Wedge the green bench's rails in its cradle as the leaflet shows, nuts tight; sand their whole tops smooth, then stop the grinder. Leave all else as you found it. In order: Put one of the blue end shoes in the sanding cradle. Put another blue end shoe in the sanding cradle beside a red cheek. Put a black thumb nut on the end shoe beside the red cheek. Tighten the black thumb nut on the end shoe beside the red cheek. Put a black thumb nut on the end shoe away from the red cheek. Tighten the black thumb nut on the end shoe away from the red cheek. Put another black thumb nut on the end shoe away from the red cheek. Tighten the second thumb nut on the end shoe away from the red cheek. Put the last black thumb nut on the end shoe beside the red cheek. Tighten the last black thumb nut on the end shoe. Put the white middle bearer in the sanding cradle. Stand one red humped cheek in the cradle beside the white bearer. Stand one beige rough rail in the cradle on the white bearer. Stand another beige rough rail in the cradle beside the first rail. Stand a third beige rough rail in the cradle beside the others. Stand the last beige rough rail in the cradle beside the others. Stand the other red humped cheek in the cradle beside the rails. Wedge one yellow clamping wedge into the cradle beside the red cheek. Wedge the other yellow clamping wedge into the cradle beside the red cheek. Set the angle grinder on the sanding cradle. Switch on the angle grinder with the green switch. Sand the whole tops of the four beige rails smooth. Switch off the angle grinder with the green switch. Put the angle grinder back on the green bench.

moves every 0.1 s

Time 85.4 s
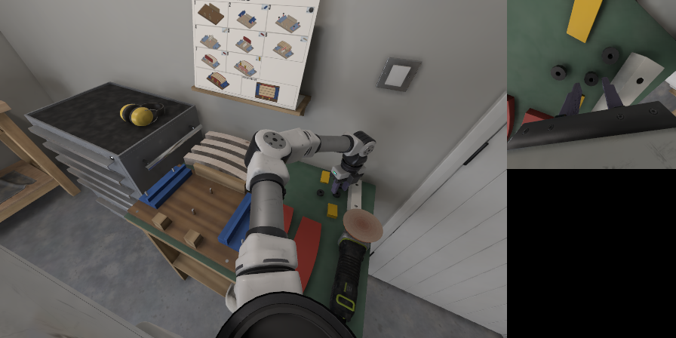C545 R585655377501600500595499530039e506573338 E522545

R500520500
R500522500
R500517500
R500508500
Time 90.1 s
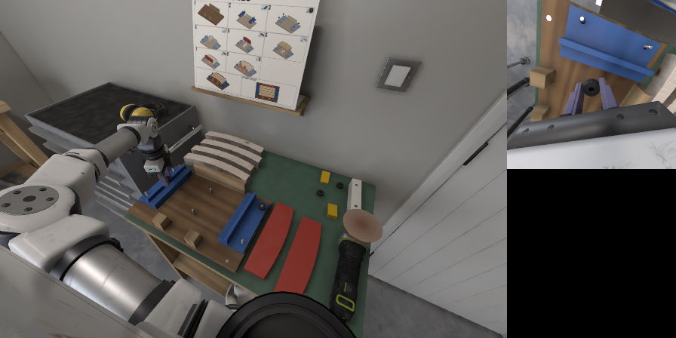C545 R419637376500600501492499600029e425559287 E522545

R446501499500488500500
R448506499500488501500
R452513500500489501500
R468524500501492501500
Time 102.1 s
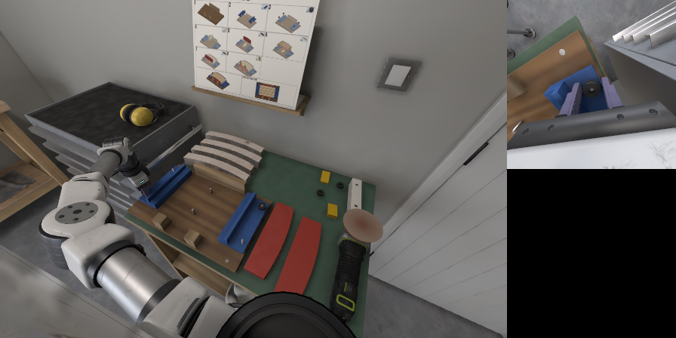C545 R393656375500600501419500559038e426577293 E522545

R500500500500445500500
R500500500500445500500
R500500500500445500500
R500500500500445500500e502492503
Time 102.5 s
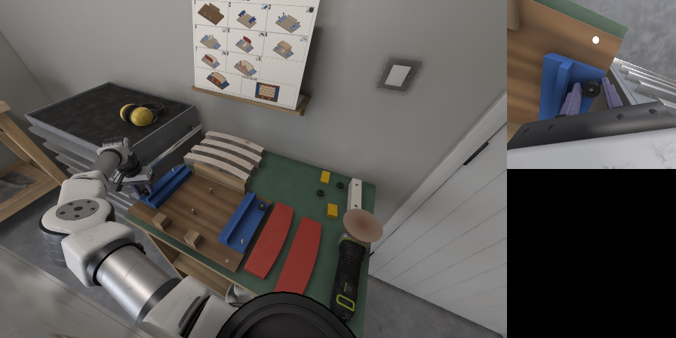C545 R393656375501600501402501480038e426576293 E522545

R500500501500446500500
R500500500500446500500
R500500500500445500500
R499499500500445500500
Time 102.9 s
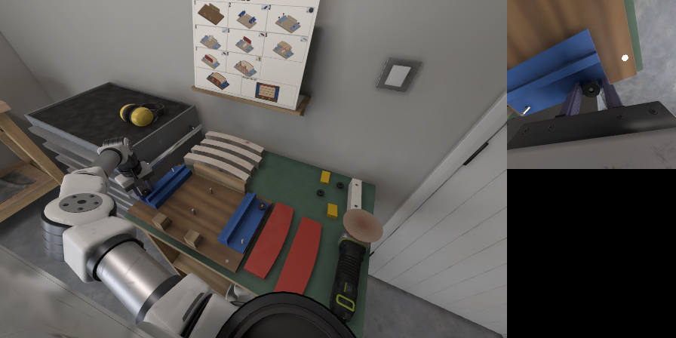C545 R393656375500600501447501415038e427574294 E522545

R500500500500445500500
R500500500500445500500
R500500500500445500500
R500500500500445500500
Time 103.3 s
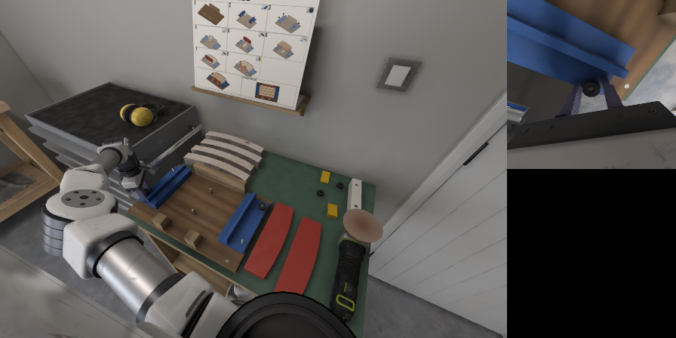C545 R393656375500600501527501404038e427572295 E522545

R501500500500445500500
R501500500500449500500
R500500500500468500500
hold
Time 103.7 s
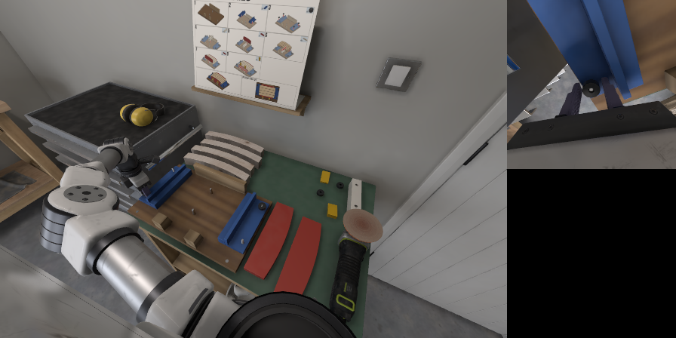C545 R393656375500600501576501435038e428570296 E522545

hold
hold
R500500499500500500480
hold
R500500500
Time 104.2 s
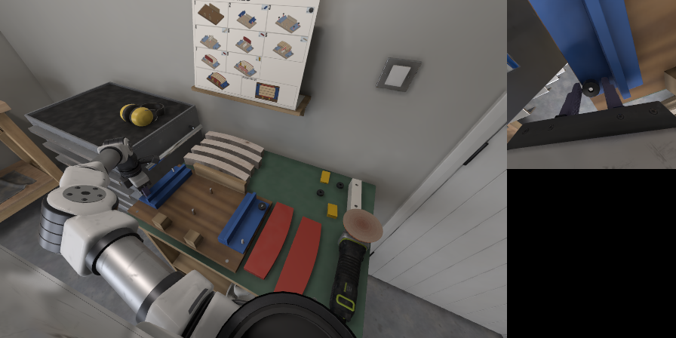C545 R393656375500600501576501435038e428570296 E522545

hold
hold
hold
R500500500500512500500
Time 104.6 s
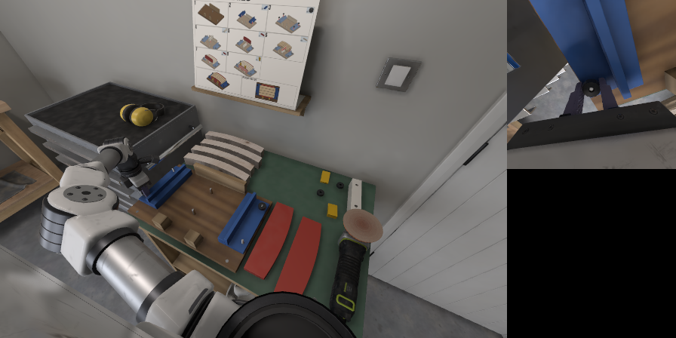C545 R393656375500600501575501433029e428570296 E522545

R500500500500534500500
R500500500500550500500
R500500500500554500500
R500500500500555500500
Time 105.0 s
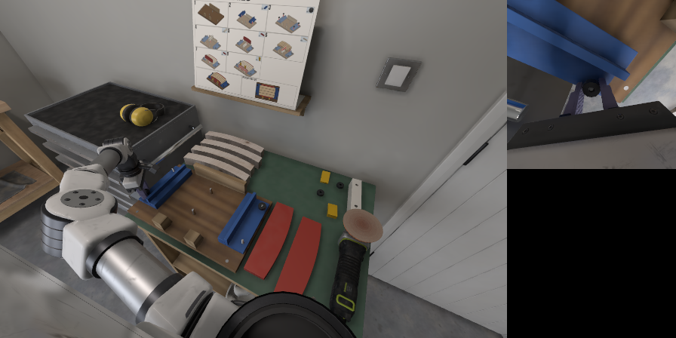C545 R393656375500600501512501401029e427572295 E522545

R501500500500555500500
R501500500500555500500
R500500500500555500500
R500500499500555500500
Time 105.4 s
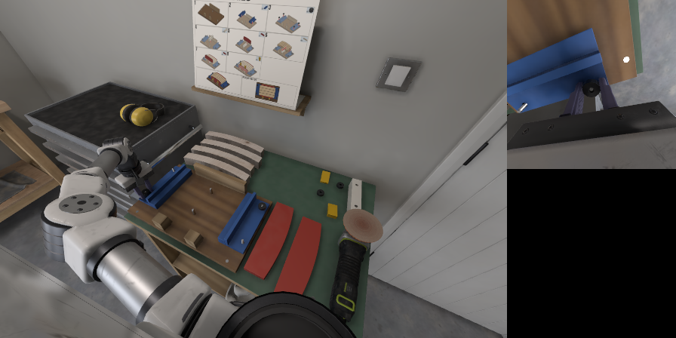C545 R393656376501600501436501424029e427574294 E522545

R500500499500555500500
R500500499500555500500
R500500499500555501500
R500500499500555501500
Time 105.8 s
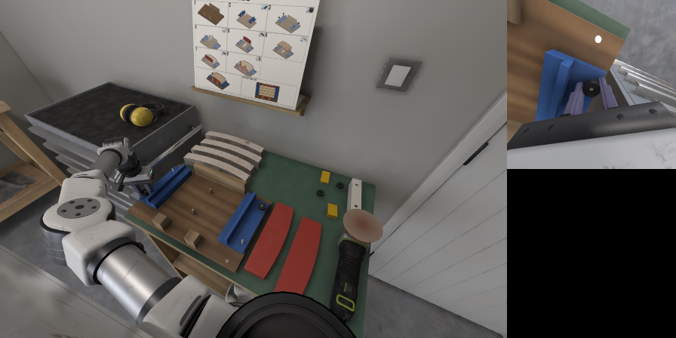C545 R393656375501600501400501495029e426576293 E522545

R500500499500554500500
R500501499500554500500
R500501499500555500500
R500501499500555500500
